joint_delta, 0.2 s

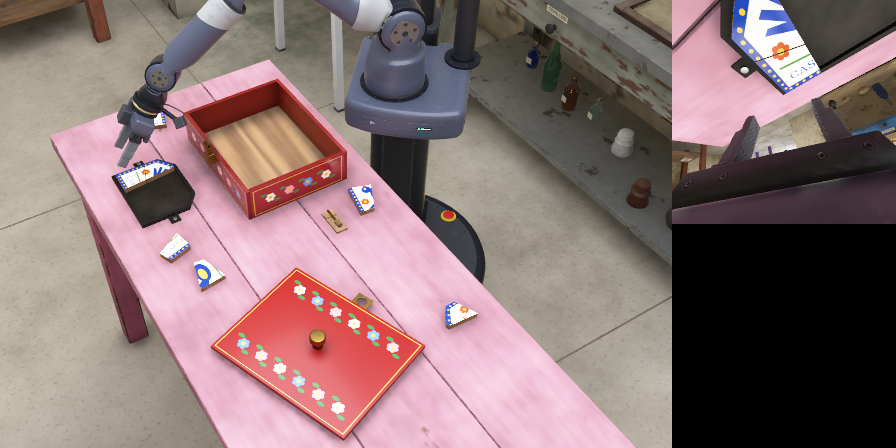R joints 65 61 71 24 14 -22, 358 -590 69, 33 -47 -82, 89 45 10, 69. Torso joints 545. Base. Camera 1728 187 1363, -68 -14 -72, -19 98 -1

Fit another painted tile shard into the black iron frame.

R530471528447518697504 B500500500
